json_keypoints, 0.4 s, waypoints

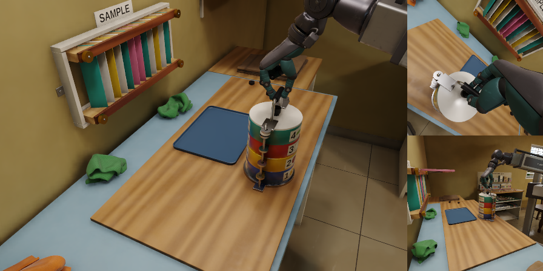R 523 -338 266, -19 7 -98, 91 -36 -21, 12, tips 15 34 122, 23 61 123, 6 61 123, -8 28 64, -17 31 56. Base. Camera 650 372 640, 7 -81 -58, -100 -7 -2
{"arm": {"points": [546.0, -346.2, 383.6, 507.9, -332.3, 269.5, 537.5, -343.9, 262.8], "thumb": [14.7, 33.7, 121.8], "index": [23.3, 61.4, 122.6], "middle": [6.0, 60.8, 122.8], "ring": [-8.1, 28.4, 64.2], "little": [-17.0, 31.0, 56.2]}, "base": [0.0, 0.0, 0.000]}

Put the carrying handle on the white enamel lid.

{"arm": {"points": [546.1, -346.2, 383.5, 505.0, -331.1, 270.1, 540.5, -345.1, 262.0], "thumb": [14.8, 29.5, 122.0], "index": [23.5, 65.2, 122.5], "middle": [6.0, 64.8, 123.0], "ring": [-8.1, 29.2, 64.3], "little": [-16.4, 31.0, 56.9]}}
